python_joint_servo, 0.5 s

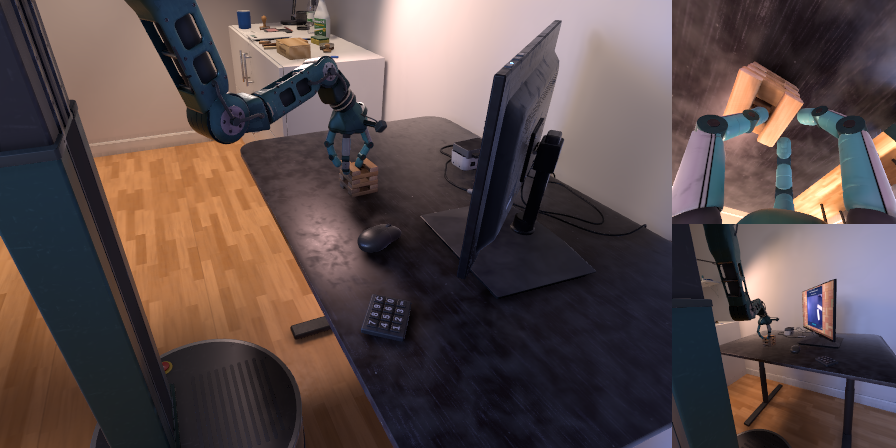R joints -25 10 93 -16 -67 -156, 474 157 818, 0 0 -100, -100 -5 0, 40, tips 0 -30 152, 24 14 151, -24 14 152. Torso joints 716. Base. Camera 82 -748 1282, 31 78 -55, 93 -37 0
arm.servo_j([-0.443, 0.179, 1.629, -0.272, -1.162, -2.721])
arm.gripper.move(0.040)
arm.move_thumb(0.000, -0.030, 0.152)
arm.move_index(0.024, 0.014, 0.151)
arm.move_middle(-0.024, 0.014, 0.152)
torso.move(0.716)
base.move(0.000, 0.000, 0.000)

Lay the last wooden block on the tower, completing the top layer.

arm.servo_j([-0.440, 0.191, 1.710, -0.261, -1.249, -2.750])
arm.gripper.move(0.046)
arm.move_thumb(0.000, -0.032, 0.152)
arm.move_index(0.027, 0.015, 0.152)
arm.move_middle(-0.027, 0.016, 0.153)
